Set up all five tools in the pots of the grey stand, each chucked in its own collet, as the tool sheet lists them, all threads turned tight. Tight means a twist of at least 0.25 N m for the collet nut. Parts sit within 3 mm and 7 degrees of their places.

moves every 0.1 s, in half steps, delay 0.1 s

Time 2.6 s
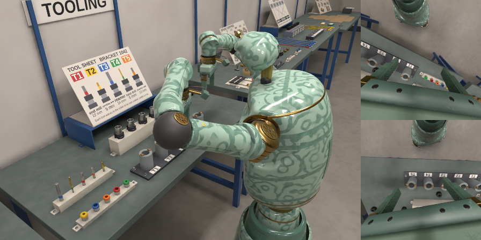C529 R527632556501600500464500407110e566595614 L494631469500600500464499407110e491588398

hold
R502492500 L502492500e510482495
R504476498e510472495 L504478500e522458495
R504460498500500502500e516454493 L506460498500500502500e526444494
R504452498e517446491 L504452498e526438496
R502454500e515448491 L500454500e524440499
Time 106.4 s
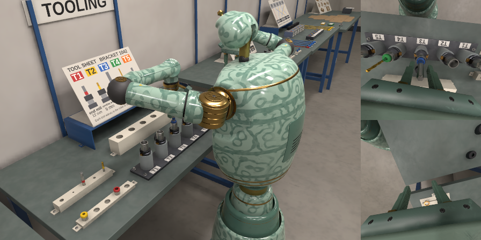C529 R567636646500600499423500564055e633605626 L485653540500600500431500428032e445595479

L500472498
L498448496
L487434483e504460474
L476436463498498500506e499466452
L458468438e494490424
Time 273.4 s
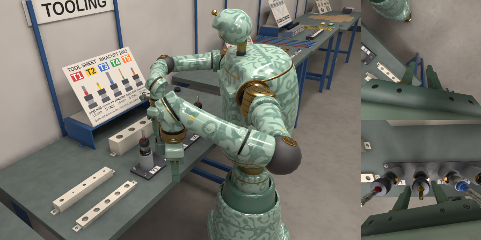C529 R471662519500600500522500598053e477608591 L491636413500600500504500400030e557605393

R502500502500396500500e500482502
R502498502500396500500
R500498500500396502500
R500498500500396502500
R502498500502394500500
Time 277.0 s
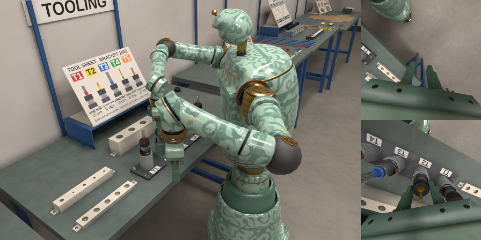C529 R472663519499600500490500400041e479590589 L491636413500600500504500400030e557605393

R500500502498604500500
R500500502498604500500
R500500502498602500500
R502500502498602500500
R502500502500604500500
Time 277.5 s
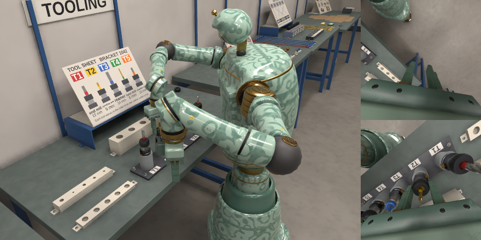C529 R471663519500600500407500463040e478594590 L491636413500600500504500400030e557605393

R502500500500604500500
R502500500498602500500
R502500500498602500500
R502500500498602500500
R502500500500602500500
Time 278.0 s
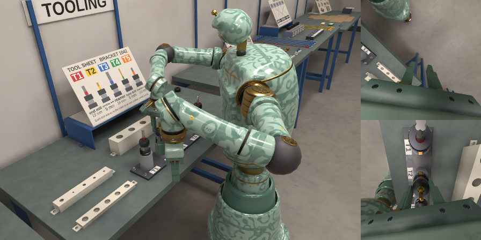C529 R471663520500600500413500550040e478597591 L491636413500600500504500400030e557605393

R502500500500602500500
R502500500498602500500
R502500500498602500500
R502500500498604500500
R502500500498604500500
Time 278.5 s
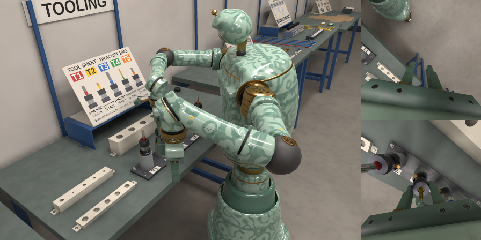C529 R471663520500600500503500600040e477603591 L491636413500600500504500400030e557605393

R502498500498602500500
R502498500498602500500
R502498500498602500500
R502498498498604500500
R500498498496602500500e500536500
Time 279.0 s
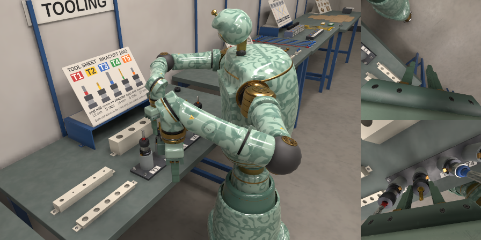C529 R471663520499600501580500560040e477608591 L491636413500600500504500400030e557605393

R500498498496602500500
R500498500498602500500
R500498500498594500500
R500498500498580500500
R500498500498552502500
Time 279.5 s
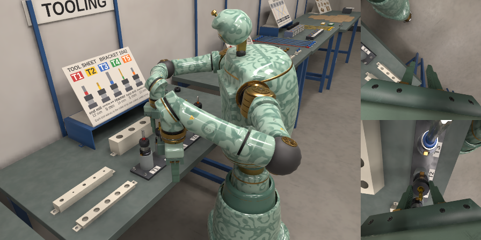C529 R471663520500600500595500469040e478616591 L491636413500600500504500400030e556605393

R502498500500520502500
R500498500500506500500
hold
R502498500500504500500
R500498500500530500500e506536492
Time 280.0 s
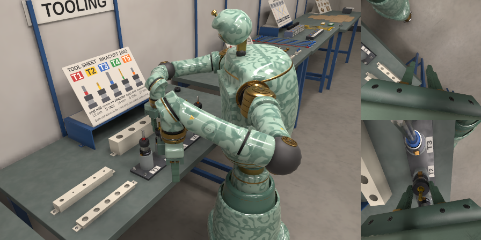C529 R471663520500600500586500448040e478618591 L491636413500600500504500400030e556605393

R500498500498562500512
R500498500498552500500
R502500500500524500500
hold
R502500500500498500500
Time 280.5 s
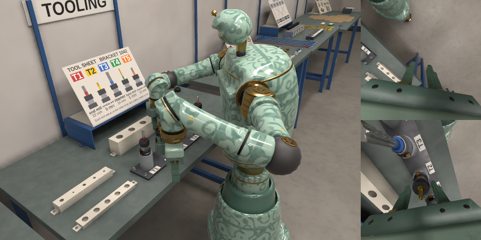C529 R471663520500600500564500423052e480630588 L491636413500600500504500400030e556605393

R500500500500462500500
R500500502502418500500e491464511
R500500502502398502500e489448515
R502498500500394500500
R502498500500394500500
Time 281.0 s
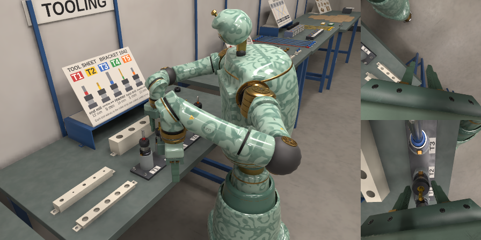C529 R471663520499600500594501466052e479623589 L491636413500600500504500400030e556605393

R500500502500398500500
R500498502500432500500
R502498500500474500500
hold
R500498500500500500460
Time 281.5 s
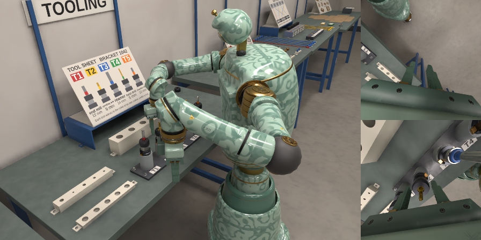C529 R471663520500600500593500536052e478616591 L491636413500600500504500400030e557605393

R500498500500502500460
R500500500500502500460
R502500500500500500490
R500500500500504500490
R500500500500538500490
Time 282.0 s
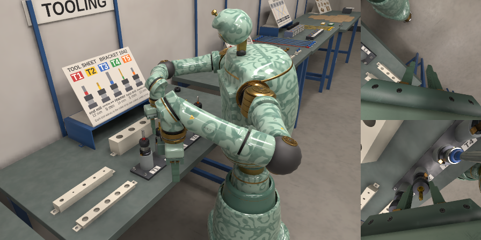C529 R471663520500600500593500536041e478616591 L491636413500600500504500400030e557605393

R500500500500580500500
R500500500500604500500
R500498500498610500500
R500498502498606502500
R502500502500604502500e511548487
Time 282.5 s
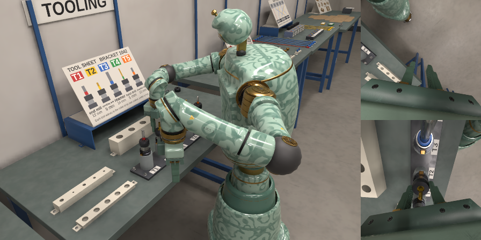C529 R471663519500600500586500448040e479623590 L491636413500600500504500400030e557605393

R502500500500572500500
R500500500500530498500
R500500500500506500500
hold
hold
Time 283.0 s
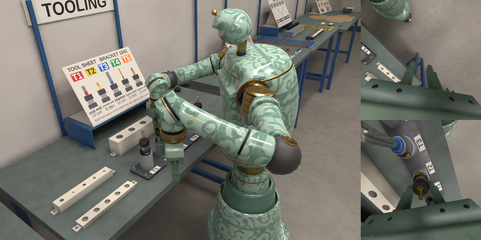C529 R471663520500600500565500424041e480629588 L491636413500600500504500400030e557605393

R502500500500500500517
hold
hold
hold
R500498500
R500480500
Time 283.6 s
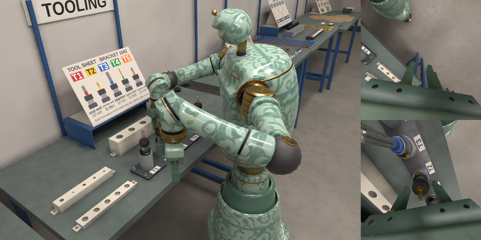C529 R472663519500600500565500424058e480629588 L491636413500600500504500400030e557605393

R502454502500498500506
R503428510500488500500
R503410520500476500500e485416519
R507414544502470500500
R508430572502468500500
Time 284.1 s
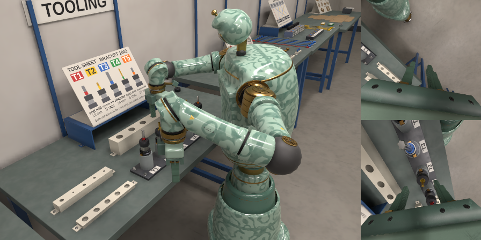C529 R472646523499600500574500432064e478617589 L491636413500600500504500400030e557605393

R509454592500466500500
R510478604500466498500
R510496606502468498500
R510506608502468500500
R512512607502468500500
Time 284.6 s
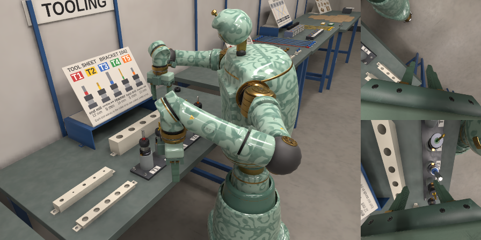C529 R474638549499600499591500459064e480608613 L491636413500600500504500400030e557605393

R512516609502468498500
R510518608502468498500
R510520606502468500500
R510524606502468500500
R510526606502470498500
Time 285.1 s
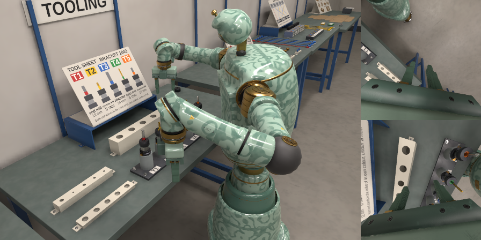C529 R477642578499600499599501489064e495609642 L491636413500600500504500400030e557605393

R510526606502468498500
R510524604502468500500
R512526601502468500500
R510526602502470500500
R508528604502470502500
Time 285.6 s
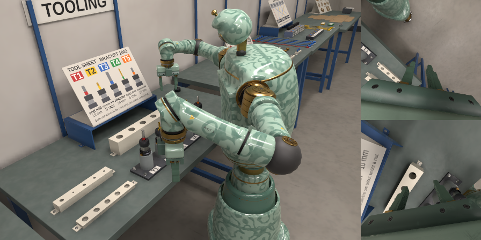C529 R480650610500600499597500522064e526609664 L491636413500600500504500400030e557605393

R510528602500468502500
R510528602500468500500
R508528602502468500500
R508530600502468502500
R510530602502468502500
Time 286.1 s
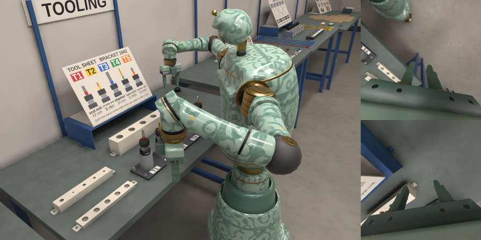C529 R482659639500600499586500551064e548607670 L491636413500600500504500400030e557605393

R510530602502470500500
R508530602502470500500
R506532602502468502500
R508532602502468502500
R508532600502468502500
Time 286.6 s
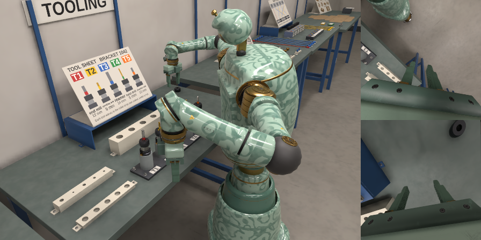C529 R485666664500600499569500573064e556605670 L491636413500600500504500400030e557605393

R508532602502468502500
R508534602502468500500
R508536600502468500500
R506538600502468502500
R506538596502470502500
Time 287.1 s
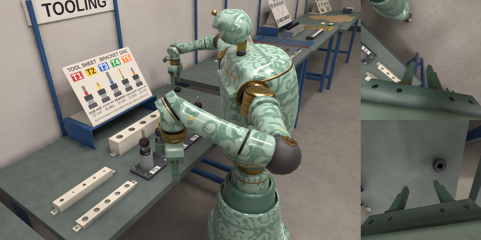C529 R488676693500600499543500590064e555605670 L491636413500600500504500400030e557605393

R504536576502476500500
R501534552502486500500
R500522528502494502500
R498508508
hold
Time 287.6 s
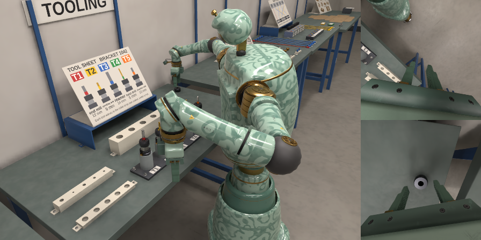C529 R489684708500600500529500596064e547609670 L491636413500600500504500400030e557605393

hold
hold
hold
hold
R498500498
hold
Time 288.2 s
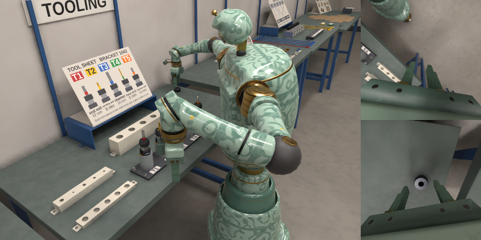C529 R489684708499600500529500596064e547609670 L491636413500600500504500400030e556605393

hold
hold
R506516500500500498500
R510534499
R508538500
R502532500
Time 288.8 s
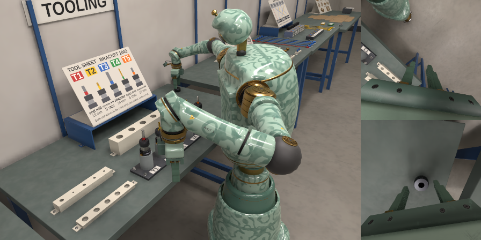C529 R489688708501600500529500596064e546610669 L491636413500600500504500400030e556605393

R500518500
hold
hold
R502498500500500500460
R502500500500500500460
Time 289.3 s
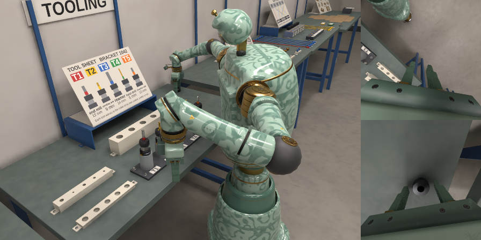C529 R490692708500600500529500596064e545611669 L491636413500600500504500400030e556605393

R500500500500500500460
R500500500500500500490
R500500500500500500490
R500500500500500500490
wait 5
R501484480500486500500
R499468456500468500500
R500460430500450500500
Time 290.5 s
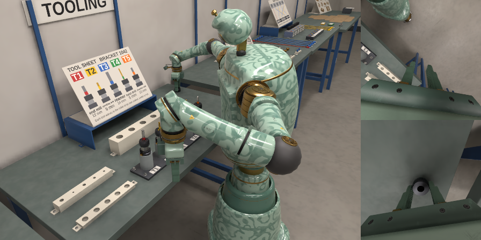C529 R490690705501600500521500598041e548609670 L491636413500600500504500400030e556605393

R501458410498438500500e546476503
R500458400498432500500e542486502
R500460398498430500500e532484498
R500460398498430500500e522486499
R500460398498430498500
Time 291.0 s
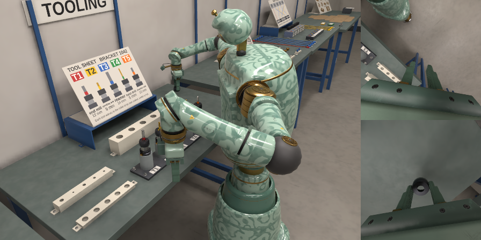C529 R489679680500600501461500592041e558604670 L491636413500600500504500400030e556605393

R500460398500430500500
R500462398500430500500
R500462398498430498500
R500462398498430498500
R500462398500430500500
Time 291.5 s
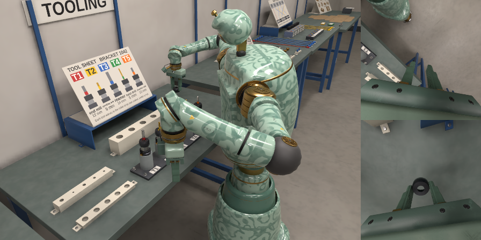C529 R489670654500600500416500554041e558603670 L491636413500600500504500400030e556605393

R500462398500430500500
R498462398498430498500
R498462398498430498500
R498462398500430500500
R500462396500430500500e411524483
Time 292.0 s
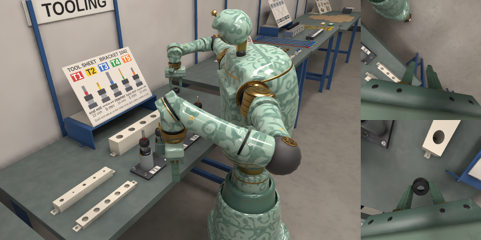C529 R488658623500600500402500483041e541609669 L491636413500600500504500400030e556605393

R500464398500430498500
R498462398500430500500
R498464398498430500500
R498464398498430500500
R498464398500430498500
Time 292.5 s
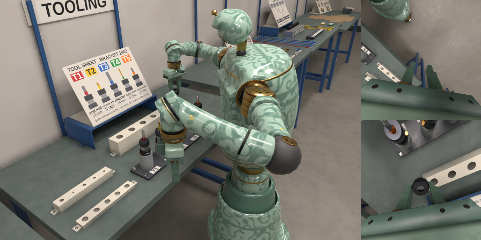C529 R487648595500600500434500425041e512611657 L491636413500600500504500400030e556605393

R498464398500430500500
R498466398500432500500
R500466398500432500500
R500466398498432500500
R498468398498432500500
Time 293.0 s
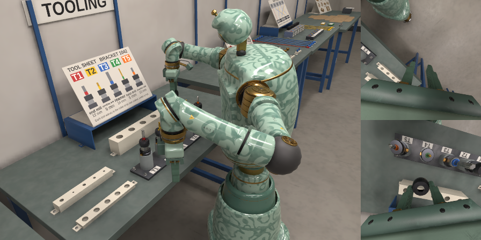C529 R487640569500600501489501401041e492604637 L491636413500600500504500400030e556605393

R498474398498432500500e454472401
R498482400498436500500
R500498424498456500500
R499510450498476500500
R499510478498490500500
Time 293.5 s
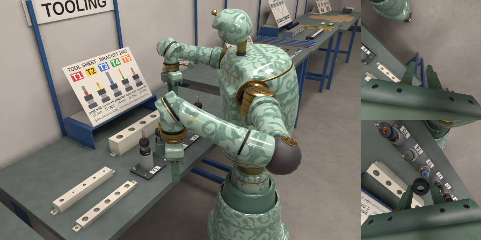C529 R486635542500600500547500412041e480597610 L491637413500600500504500400030e556605393

R500504494
hold
hold
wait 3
R502498502
hold
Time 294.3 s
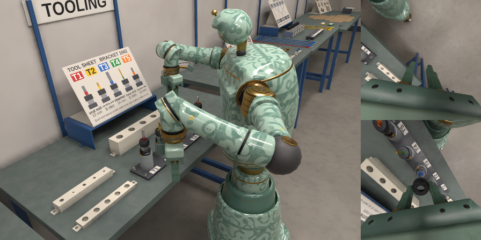C529 R486636540500600500549500413041e480597610 L491636413500600500504500400030e557605393

hold
hold
R500508500500490500500
R500518498500482500500
R500528498500476500500
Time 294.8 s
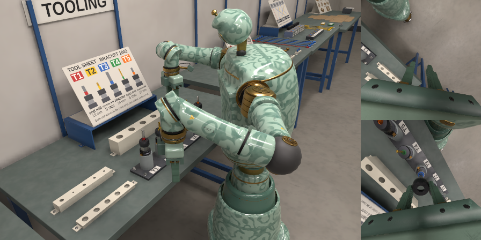C529 R486638540500600500553500416041e480598610 L491636413500600500504500400030e557605393

R500534498500470500500
R500534500500470500500
R502530500500472500500e498518500
R502530500500472500500
R500534500500470500500e502496504
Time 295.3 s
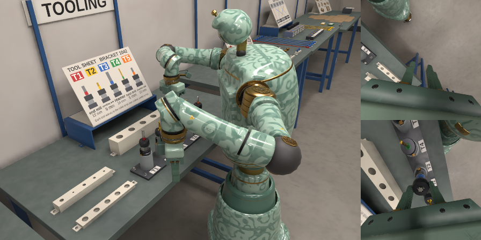C529 R486648539500600500576500435041e480603611 L491636413500600500504500400030e556605393

R500536500500468500500e506458508
R502536500500468500500e512418501
R502530502500474500500e519396489
R500522502500480500500e525398480
R502516502e517436485
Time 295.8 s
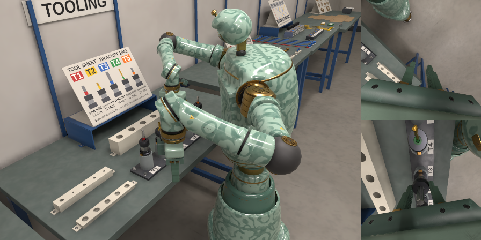C529 R486657539500600500591500458041e483582609 L491636413500600500504500400030e556605393

R500514502500496500500e506480492
R500514502500496500500
R500514502
R502508502
R502502502
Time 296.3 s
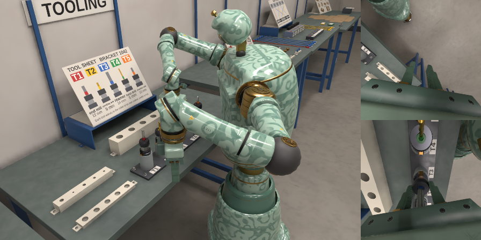C529 R486661539500600500592500461041e484581607 L491636413500600500504500400030e556606393

hold
R502502502
R502502502500508500500
R502502502500544500500
R502502502500582500500
R502502502500598500500
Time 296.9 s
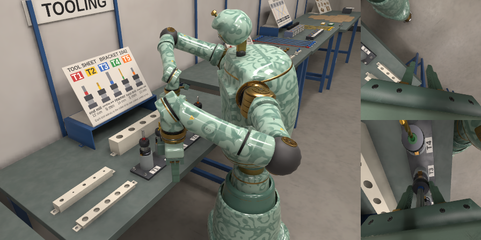C529 R486661539500600500581500441041e484581607 L491636413500600500504500400030e556606393

R502502502500604500500
R502502502500604500500
R502502502500602500500
R502502502500602500500
R502502502500602500500
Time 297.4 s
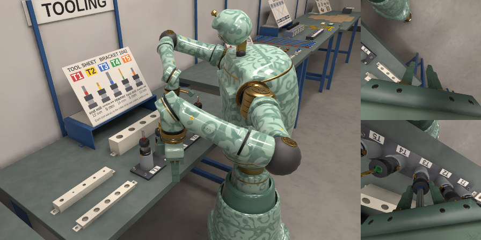C529 R486661540500600501487501401041e482585609 L491636413500600500504500400030e556606393

R502502502498604500500
R502502502498604500500
R502502500500602500500
R502502500500602500500
R502502500500604500500
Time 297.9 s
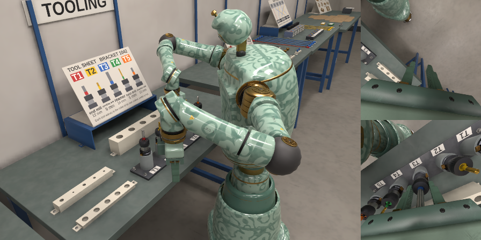C529 R486661540500600500415501447041e482589610 L491636413500600500504500400030e556606393

R502502500500604500500
R502502500500604500500
R502502500500602500500
R502502500500602502500
R502502500500602502500
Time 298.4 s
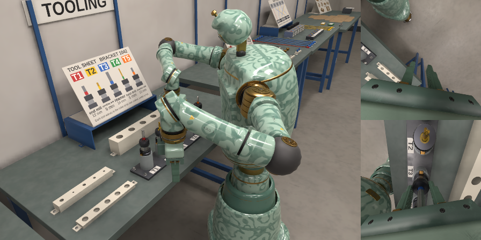C529 R486661540501600500409501542041e481594611 L491636413500600500504500400030e556606393

R502502500500604500500
R502502500500604500500
R502500500500602500500e498534502
R500500500500604500500
R500500500500604500500
